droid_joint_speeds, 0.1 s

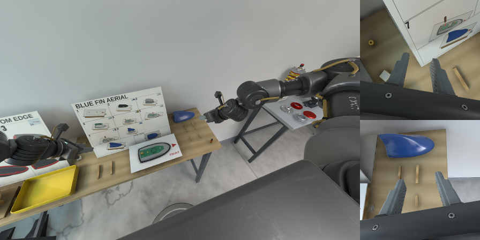R joints 100 61 -118 133 -43 -42 -46, 511 -308 146, 65 14 -74, 21 -98 0, 50. L joints 101 58 -122 117 -37 -17 -83, 539 308 105, 44 -28 -85, -66 -74 -10, 36. Torso joints 784. Base. Camera 124 -26 627, 63 -22 -75, -32 -95 0

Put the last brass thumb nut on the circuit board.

[0.00, 0.01, 0.00, 0.00, 0.01, 0.00, -0.01, 0.55, -0.20, 0.05, 0.12, -0.15, 0.09, -0.63, 0.86, 0.67, 0.000, 0.000, 0.000, 0.00]
